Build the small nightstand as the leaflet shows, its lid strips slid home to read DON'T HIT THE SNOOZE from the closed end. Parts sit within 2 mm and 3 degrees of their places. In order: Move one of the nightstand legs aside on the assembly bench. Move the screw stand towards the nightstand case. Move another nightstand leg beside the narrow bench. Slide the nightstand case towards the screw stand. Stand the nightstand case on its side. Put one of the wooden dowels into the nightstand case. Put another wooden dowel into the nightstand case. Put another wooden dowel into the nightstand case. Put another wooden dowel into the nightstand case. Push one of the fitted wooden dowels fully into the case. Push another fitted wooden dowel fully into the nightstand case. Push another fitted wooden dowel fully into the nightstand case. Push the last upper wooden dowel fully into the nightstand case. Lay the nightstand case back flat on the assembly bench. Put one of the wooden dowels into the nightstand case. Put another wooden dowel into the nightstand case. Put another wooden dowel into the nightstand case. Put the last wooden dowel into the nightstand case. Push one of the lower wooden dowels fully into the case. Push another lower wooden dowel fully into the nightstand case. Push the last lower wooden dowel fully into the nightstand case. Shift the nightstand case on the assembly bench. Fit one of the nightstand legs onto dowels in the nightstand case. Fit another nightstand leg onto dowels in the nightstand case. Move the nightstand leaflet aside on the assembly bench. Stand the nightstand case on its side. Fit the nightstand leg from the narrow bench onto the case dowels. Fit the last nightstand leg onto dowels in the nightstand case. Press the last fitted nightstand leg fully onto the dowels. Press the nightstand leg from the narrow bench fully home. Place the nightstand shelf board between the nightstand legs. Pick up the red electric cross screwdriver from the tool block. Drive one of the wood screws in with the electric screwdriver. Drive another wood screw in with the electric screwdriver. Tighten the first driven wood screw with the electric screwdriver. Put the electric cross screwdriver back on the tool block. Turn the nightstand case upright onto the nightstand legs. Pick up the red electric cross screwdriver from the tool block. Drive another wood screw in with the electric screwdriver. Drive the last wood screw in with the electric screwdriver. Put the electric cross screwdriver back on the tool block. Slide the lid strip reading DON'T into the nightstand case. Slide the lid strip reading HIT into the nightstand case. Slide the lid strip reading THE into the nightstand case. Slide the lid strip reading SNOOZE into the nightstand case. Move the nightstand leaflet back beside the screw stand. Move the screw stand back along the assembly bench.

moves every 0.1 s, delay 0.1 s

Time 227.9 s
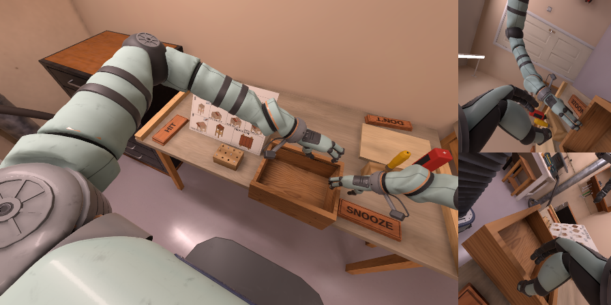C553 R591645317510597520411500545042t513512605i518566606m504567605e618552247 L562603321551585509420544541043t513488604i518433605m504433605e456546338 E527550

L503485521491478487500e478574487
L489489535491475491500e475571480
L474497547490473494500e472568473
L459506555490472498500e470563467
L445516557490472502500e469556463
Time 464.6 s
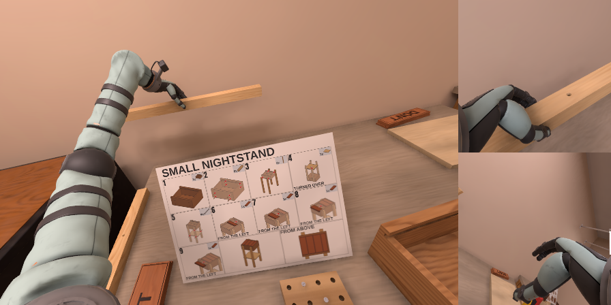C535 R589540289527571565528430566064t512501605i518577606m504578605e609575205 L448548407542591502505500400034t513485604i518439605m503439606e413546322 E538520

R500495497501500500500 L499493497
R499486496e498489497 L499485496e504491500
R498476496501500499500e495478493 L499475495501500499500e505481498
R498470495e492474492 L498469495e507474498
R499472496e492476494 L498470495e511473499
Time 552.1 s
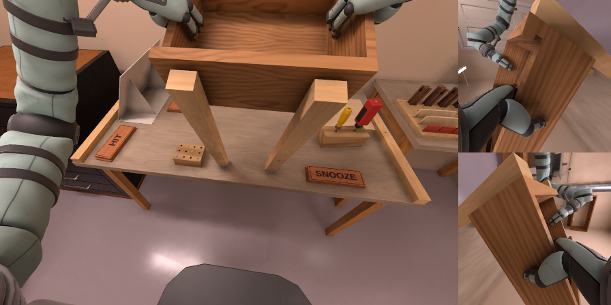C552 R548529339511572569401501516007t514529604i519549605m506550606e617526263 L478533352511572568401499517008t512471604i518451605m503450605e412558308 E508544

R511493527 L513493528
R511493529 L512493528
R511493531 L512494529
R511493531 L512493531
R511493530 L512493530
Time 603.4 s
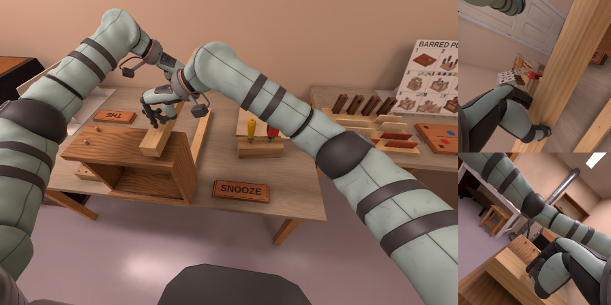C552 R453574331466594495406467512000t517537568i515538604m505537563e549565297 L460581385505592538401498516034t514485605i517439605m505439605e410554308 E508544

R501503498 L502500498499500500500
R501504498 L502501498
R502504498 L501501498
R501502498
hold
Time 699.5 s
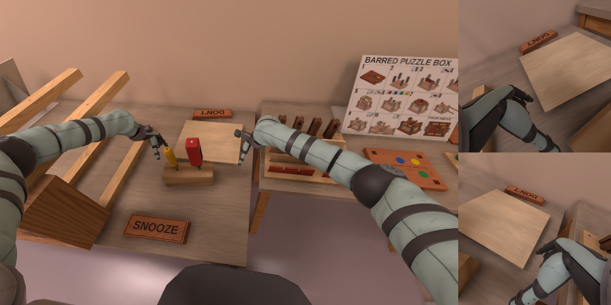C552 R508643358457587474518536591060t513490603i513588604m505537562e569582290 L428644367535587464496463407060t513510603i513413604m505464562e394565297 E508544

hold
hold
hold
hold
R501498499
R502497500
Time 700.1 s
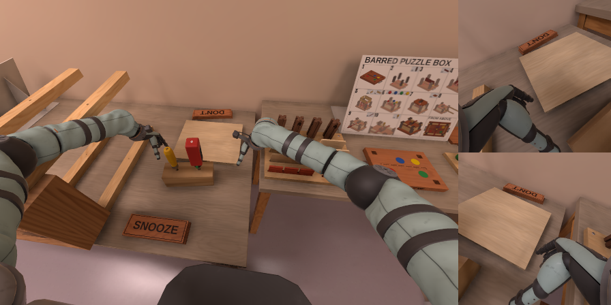C552 R508643358457587475519536592060t513490603i513588604m505537562e569582290 L428644367535587464496463407060t513510603i513413604m505464562e394565297 E508544

hold
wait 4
R501499498
R501500496
R502500495
R502500495
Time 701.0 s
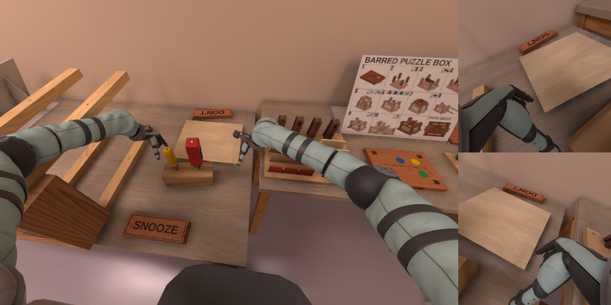C552 R508644358457587475519536592060t513490603i513588604m505537562e569583290 L428644367535587464496463407060t513510603i513413604m505464562e394565297 E508544

R502500496
R502500497
hold
hold
hold
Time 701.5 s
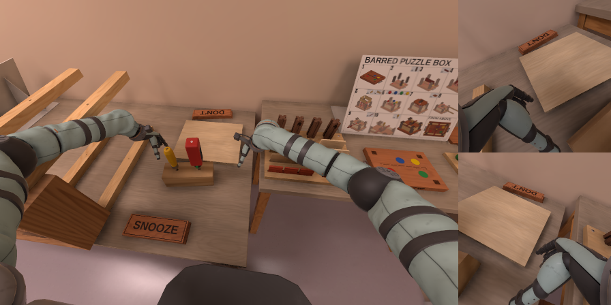C552 R508644357457587475519536592060t513490603i513588604m505537562e570583289 L428644367535587464496463407060t513510603i513413604m505464562e393565297 E508544

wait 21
R501500499 L501500499
R500510498499501500500 L503509499
R498520498498501500500 L504519500
R498521499 L503522500
R499517499 L503519499
R498510498 L504511499
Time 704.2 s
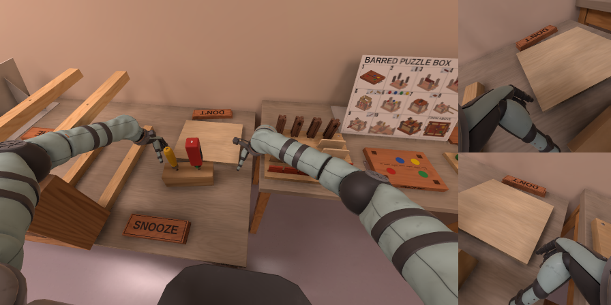C552 R508652357457586474520537591060t513490603i513588604m505537562e566586289 L429652367535586464495463407060t513510603i513413604m505464562e397571298 E508544

R496505498 L506505498
R494501499500500500500 L507501497
R492498500 L509499497
R491497500 L510497498
R490498500i504501500 L511498498
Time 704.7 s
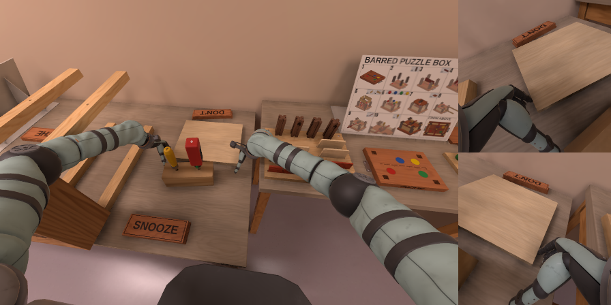C552 R505655357457586474520538590060t513490603i510588604m505537562e561587289 L431656367535587464496463407060t513510603i511412604m505464562e399573299 E508544

R488498499 L513498497500501499500i505499500
R487498499i507501500 L515498497i506500501
R487497498i508500501 L515498498i507502502
Ri509499502 Li508505503
Ri510497502 Li509508504
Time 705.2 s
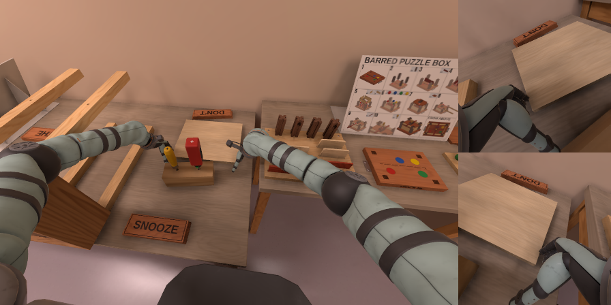C552 R504656359458587475524537590062t513490603i508592602m505537562e557586290 L433656367534587465500463407063t513510603i508405600m505464562e399572300 E508544

Ri511494503 Li510510506
Ri512491505 Li511513507
Ri512489506 Li512515507
Ri513486507 Li512517508
Ri514484507 Li513516507
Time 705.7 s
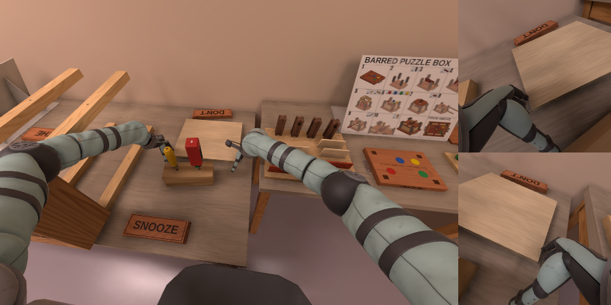C552 R503656359458587475525537590064t513490603i508597599m505537562e557586289 L433656368535587466500463407064t512510603i508405600m505464562e399572299 E508544

R490497495i514483507 Li513516506
Ri515482507 Li514517506
Ri515480508
Ri516479508 Li515518506
Ri516478508 Li516518506
R489494494i516479507 L513495495i516519506
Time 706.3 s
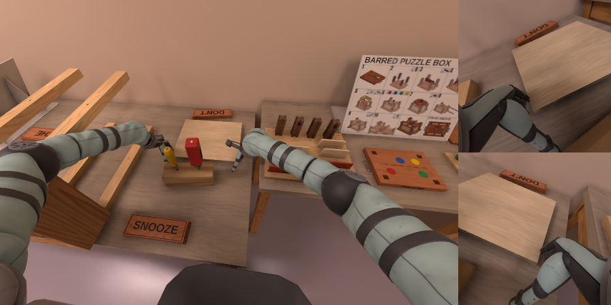C552 R504656359458588476525537590062t513490603i508593601m505537562e557586289 L433656368534588466500464407062t512510603i508408602m505464562e399572299 E508544

R489489494i517479506 L513490495i517520506
R488480494 L513481496i517520506
R488471493i518481505 L514472495i518520506
R488464491 L514464492i518521506e493480500
R488459490i519482505 L514460490i519521506
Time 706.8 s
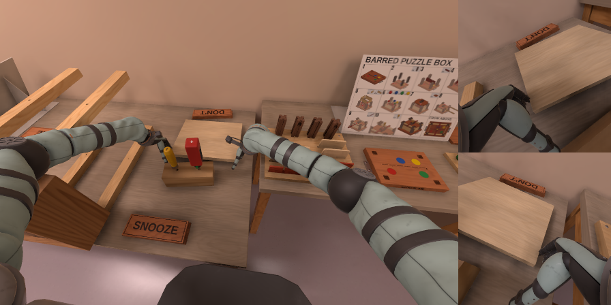C552 R504648358459588476526537589060t513490603i509588603m505537562e563583290 L433648366534588466501463407061t512510603i508411603m505464562e395563298 E508544

R487457487501494504500 L513459488501506496500
R486459483503494504500e517487504 L512460484503506496500
R486461478506493504500 L512461480506506496500i519515504
R486463474508493503500 L512463476508506496500i519514504
R485465470509494503500 L511465471509506495500
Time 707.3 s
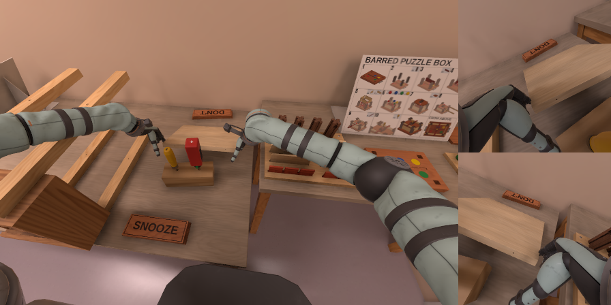C552 R503630353459589480526532591060t513490603i509588604m505537562e573577291 L432630361534589470501468405058t512510603i509415605m505464562e386551292 E508544

R484468467510493503500 L511468467510506495500i519513504
R484472464510493502500 L511473464510506495500i519512503
R484476463509493502500i519484504 L511477463509506496500i519511503
R486479476510493501500i519485504 L513480475510507496500i520511503
R489480495511493501500i519486504 L516481494511507496500i520510503
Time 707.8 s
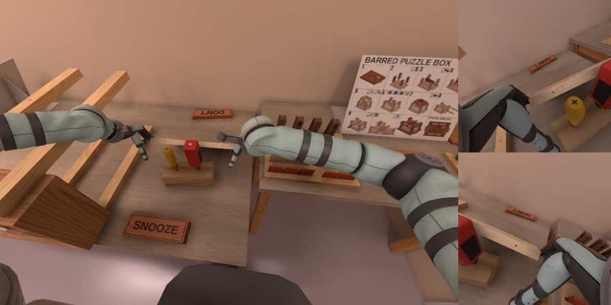C552 R501615338461592496527515595059t513490603i509586604m505537562e582574290 L430616347536592487501485401058t513510603i509415604m505464562e374539275 E508544

R491481512510493501500i519488503 L518482512510507496500i520508503
R492482524510493501500i519489503 L520483524510507496500
R494482530510493501500i520489503 L520483529510507497500i520507502
R494483530510493500500i520490503 L520484530510507497500i521509503
R494484526509493500500i520492502e493491505 L520485527510507497500e511506520
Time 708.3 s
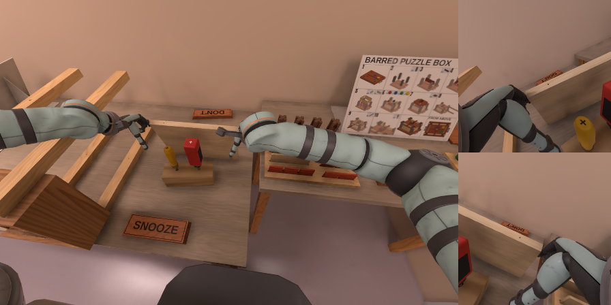C552 R502607348464592512527497596058t513490603i509584605m505537562e582571291 L431607356538592503500503400060t513510603i508412604m505464562e374539275 E508544

R493486521508493501500i520493502 L519487521509507498500i521509503
R492490513506493501500i520494502 L518491512
Ri521495502 L516495502i521508503
L516496497
Ri521494502 L515497495502506499500
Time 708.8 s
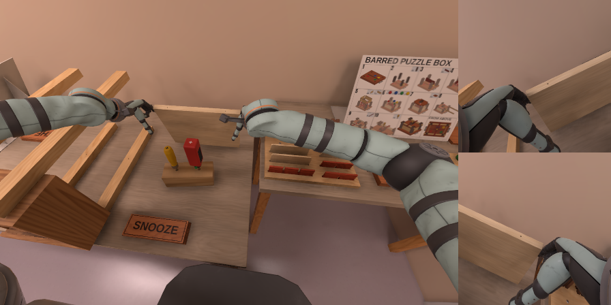C552 R504603359465591521526488596059t513490603i509586604m505537562e580569292 L432603368540591511500513401060t513510603i509413604m505464562e377541280 E508544

L515497495
Li521507502
hold
hold
R490496496i521493502
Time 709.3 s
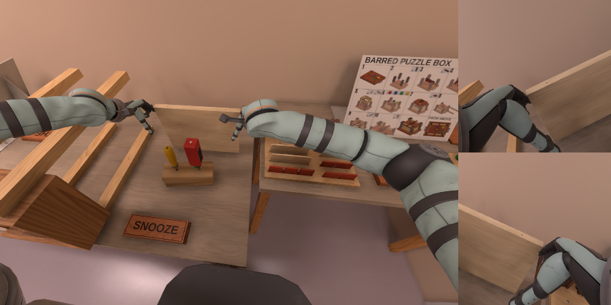C552 R504603359464591522526487596060t513490603i509588603m505537562e581569292 L433603368540591512500513401060t513510603i509412604m505464562e377541280 E508544

Li521507502
Ri522493502
Ri522494502 Li521506502
Ri522494502 Li522506502
Ri522495501 Li522505501
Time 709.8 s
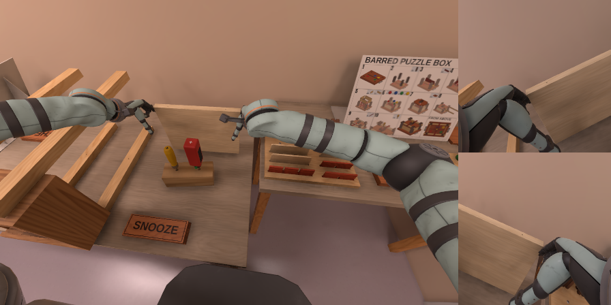C552 R504603359464591522526487596060t513490603i509588603m505537562e581569292 L433603368540591512500513401060t513510603i509412604m505464562e377541280 E508544

R490496496501494500500 Li522505501
Ri522495501 Li522504501
Li522504501
Li522504501
Ri522495501 Li522504501
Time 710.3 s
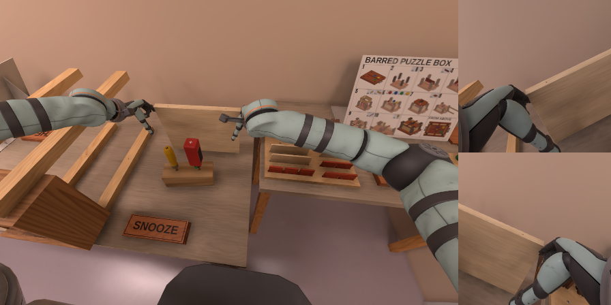C552 R504603359464591522526487596061t513490603i508590603m505537562e580569292 L433603368540591512500513401060t513510603i508411603m505464562e377541280 E508544

Li523504501
Li523504501
Ri523494502 Li523504501
Ri523494502
Ri523494502
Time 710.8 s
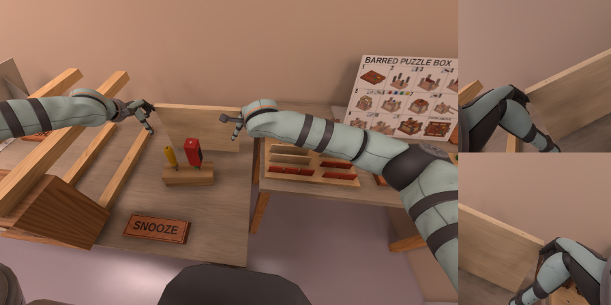C552 R504603359464591522526487596061t513490603i508591602m505537562e580569292 L433603368540591512500513401061t513510603i508409602m505464562e377541280 E508544

Ri523494502 Li523505502
hold
hold
hold
Li523506502
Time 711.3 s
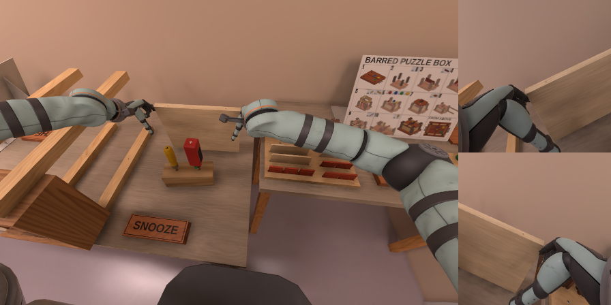C552 R504603359464591522526487596061t513490603i508591602m505537562e580569292 L433603368540591512500513401062t513510603i508409602m505464562e377541280 E508544

Li523506502
Li523506502
Li523506502
Li523506502
Li523506502
Li523506502
Li523506502
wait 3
Ri522493502
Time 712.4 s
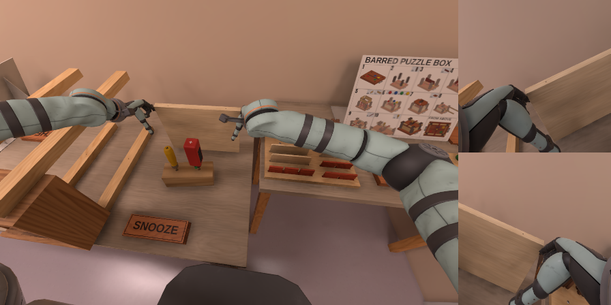C552 R504603359464591522526487596061t513490603i508591602m505537562e580569292 L433603368540591512500513401061t513510603i508409602m505464562e377541280 E508544

hold
Li522507502
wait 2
Ri522493502
Ri522493502
Ri522493502
R490492495i522492502e493507498 L514492495e502503503
R490484495e488518490 L514484495502506500500i522506502e501503500
R490476495502494500500e481519485 L514477495e501501499
R490475494e476516482 L514475495e502500500
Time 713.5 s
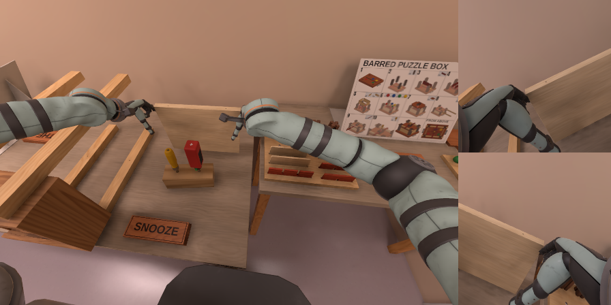C551 R504602360464591522526487596061t513490603i508591602m505537562e579576291 L433602369540591512500513401061t513510603i508410602m505464562e377545280 E508544

R490480495e473514481 L514479495e503502501
R490489496500493500500e471518483 L514488496e503508502
R490497497e476519488 L513497497e503513503
R490500498e486511496
hold
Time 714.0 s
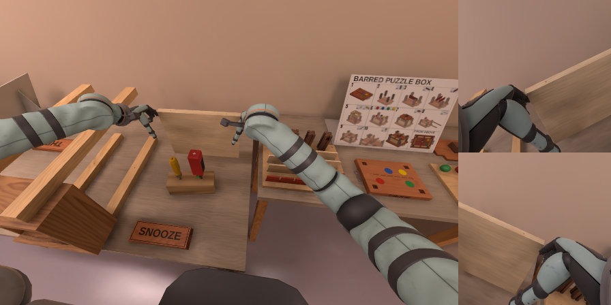C550 R505605364465591521526487596061t513490603i508591602m505537562e568594286 L434605373540591512500513401061t513510603i508410603m505464562e377553283 E508544

Ri522492503
Ri522492503 L514495495
Li522505502
hold
Ri522491503 Li523505502
